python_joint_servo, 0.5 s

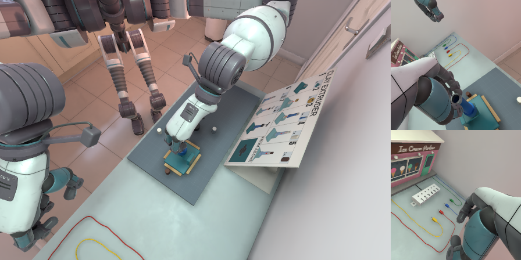R joints 159 38 -106 93 -102 96 -87, 834 -214 259, 1 0 -100, 73 -69 0, 18, tips 24 32 133, 26 85 135, 8 54 93. L joints 142 49 -91 107 102 -60 0, 732 83 169, 2 1 -100, -52 86 0, 13, tips 20 -41 153, 34 -79 155, 8 -70 153. Torso joints 275. Camera 959 1 689, -42 22 -88, 36 93 6
right.servo_j([2.770, 0.667, -1.844, 1.630, -1.780, 1.682, -1.524])
right.gripper.move(0.018)
right.move_thumb(0.024, 0.032, 0.133)
right.move_index(0.026, 0.085, 0.135)
right.move_middle(0.008, 0.054, 0.093)
left.servo_j([2.483, 0.847, -1.587, 1.860, 1.787, -1.055, -0.004])
left.gripper.move(0.013)
left.move_thumb(0.020, -0.041, 0.153)
left.move_index(0.034, -0.079, 0.155)
left.move_middle(0.008, -0.070, 0.153)
torso.move(0.275)

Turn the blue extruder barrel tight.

right.servo_j([2.771, 0.667, -1.843, 1.631, -1.779, 1.684, -1.524])
right.move_thumb(0.024, 0.031, 0.134)
right.move_index(0.025, 0.085, 0.135)
left.servo_j([2.334, 0.680, -1.428, 1.535, 2.228, -1.485, -1.060])
left.gripper.move(0.000)
left.move_thumb(0.023, -0.056, 0.148)
left.move_index(0.032, -0.069, 0.152)
left.move_middle(0.008, -0.065, 0.151)
